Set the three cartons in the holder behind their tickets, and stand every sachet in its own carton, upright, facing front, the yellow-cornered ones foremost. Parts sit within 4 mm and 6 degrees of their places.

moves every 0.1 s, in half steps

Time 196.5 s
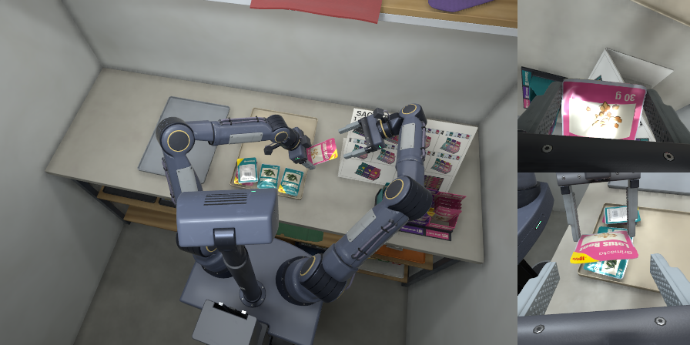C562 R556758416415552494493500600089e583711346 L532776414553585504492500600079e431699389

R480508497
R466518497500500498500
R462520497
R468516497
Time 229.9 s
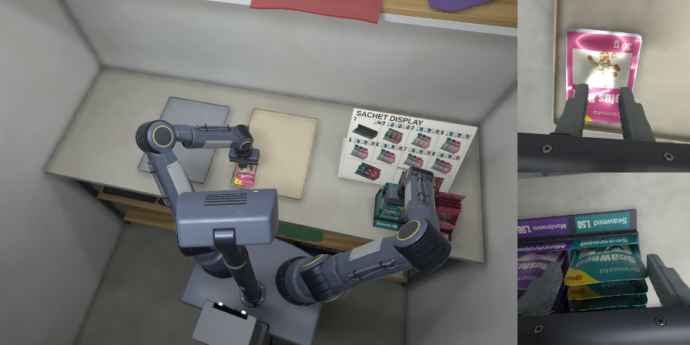C562 R605798371499600497402500521082e581696312 L470812423500600500599500483030e413708394

R498468498 L505444528500500500540
R500458498 L505466536500500500540
R500452500 L505490536500500500538
R498438500 L503500522
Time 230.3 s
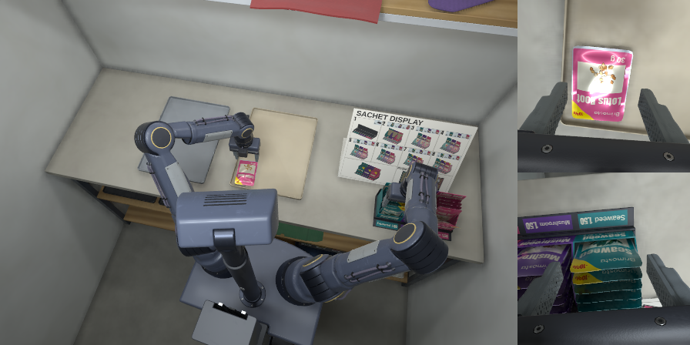C562 R605790371500600497402500521082e577694310 L472804430500600500599500483070e413708394

R498426498
R498428496
R498444498
R500470500
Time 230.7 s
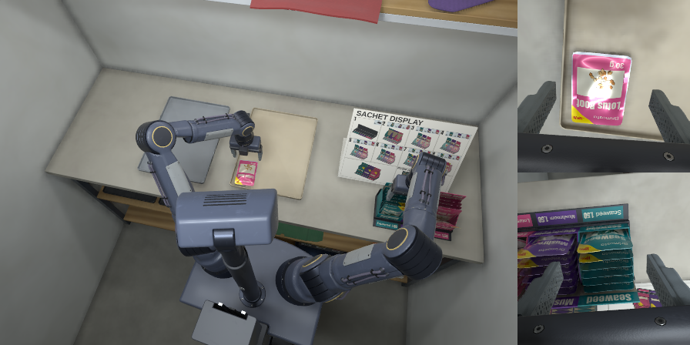C562 R605776371500600497402500521082e572691306 L472804431500600500599500483092e414708394

hold
R498498498
hold
L496502492500500500494
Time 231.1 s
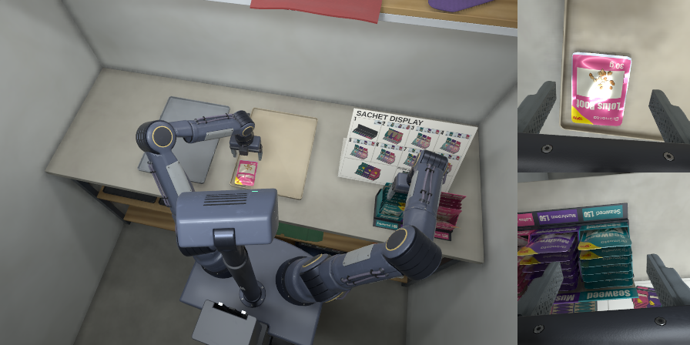C562 R605775371499600497402500521082e572691306 L472804431500600500599500483092e414708394

L491520462
R500500498 L488542434
L488556434e494504502
L491558452
